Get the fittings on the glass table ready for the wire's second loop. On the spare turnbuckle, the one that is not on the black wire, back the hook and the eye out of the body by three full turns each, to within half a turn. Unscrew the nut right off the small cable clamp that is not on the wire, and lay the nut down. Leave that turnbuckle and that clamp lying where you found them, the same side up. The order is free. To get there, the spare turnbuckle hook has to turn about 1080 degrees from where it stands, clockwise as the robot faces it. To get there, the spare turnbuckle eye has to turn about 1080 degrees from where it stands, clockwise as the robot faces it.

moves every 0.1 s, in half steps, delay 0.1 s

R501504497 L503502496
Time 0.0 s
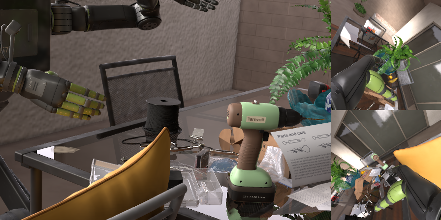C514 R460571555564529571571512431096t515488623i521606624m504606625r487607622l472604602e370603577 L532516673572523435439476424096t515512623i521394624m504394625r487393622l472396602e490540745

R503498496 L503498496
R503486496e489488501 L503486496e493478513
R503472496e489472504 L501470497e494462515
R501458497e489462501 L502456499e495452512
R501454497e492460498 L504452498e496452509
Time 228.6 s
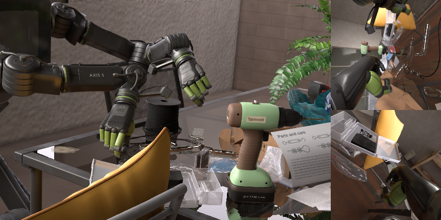C514 R480620591499600494474494404005t517533606i518561608m506544574r490540566l479539559e416572593 L534594636558580486516506599013t517473606i517433607m507457574r490460566l479460559e488576731

hold
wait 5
R504502498
hold
R504504498
hold
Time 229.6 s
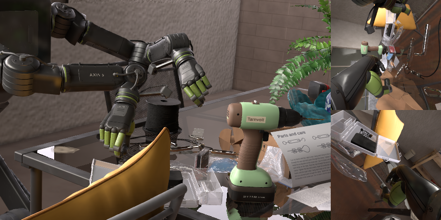C514 R480620591499600495474495404005t517533606i518561608m506544574r490540566l479539559e416572593 L534594636559580486516506599013t517473606i517433607m507457574r490460566l479460559e488576731

hold
Re496492489
hold
R503508496e498492488
R504512498e495492487
R504510498e496492489
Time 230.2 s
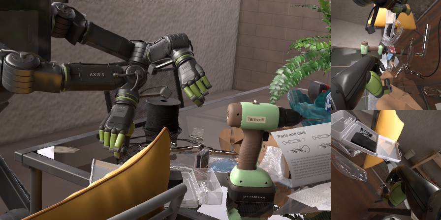C514 R480621591499600495474495404005t517533606i518561608m506544574r490540566l479539559e416570592 L534594636558580486516506599013t517473606i517433607m507457574r490460566l479460559e488576732

R504510498e497494490
R504512498e497494490
Re497496490
hold
hold
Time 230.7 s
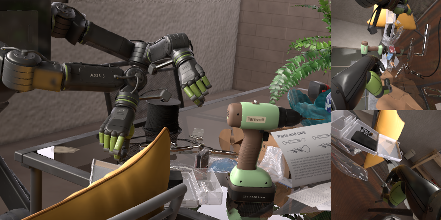C514 R480623591499600495474495404005t517533606i518561608m506544574r490540566l479539559e417569592 L534594636558580486516506599013t517473606i517433607m507457574r490460566l479460559e488576732

hold
Rt500504500i500495500
Re495490487
R504504495i501495500
Ri501495500
Rt500501500i500495500
Rt500502500i500495499
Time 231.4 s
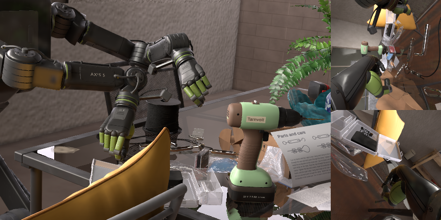C514 R480622590499600495474495404000t517537606i519555608m506544574r490540566l479539559e417568592 L534594636559580486516506599013t517473606i517433607m507457574r490460566l479460559e488576731

Rt500499499i500499498
Rt501502498i501497497m500500498r500500498l500501499
Rm500500497r500500497l500500498
Rt501504498i501496499m500500497l501500497
Rt501505498m500500497r500500497l501500497
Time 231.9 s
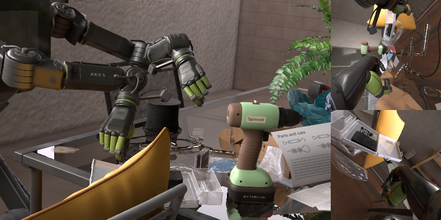C514 R480622591499600495474495404000t518536606i519554607m506544572r490540563l479539557e417568592 L534594636559580486516506599013t517473606i517433607m507457574r490460566l479460559e488576731

Rt501506498i501495498m500500497r500500497
Rt501507497i501494497m500500497l500500498
Rm500500497r500500497l500500498
R504508498m500500497l500501498
hold
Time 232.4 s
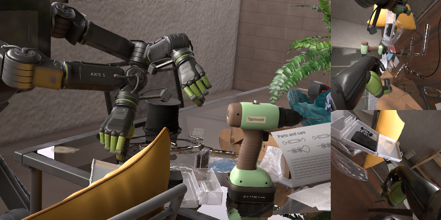C514 R480622591499600495474495404000t518536606i520553608m507544567r490540559l479539554e417568592 L534594636559580486516506599013t517473606i517433607m507457574r490460566l479460559e488576731

R504510498500488500500m500500497r500501498l500501498e493488479
R504510498501468502500e481488460
R503508496501446502500e466490441
R502508495500424500500m500501498r499501499l500501499e453486426
R503508494500408500500e436486416
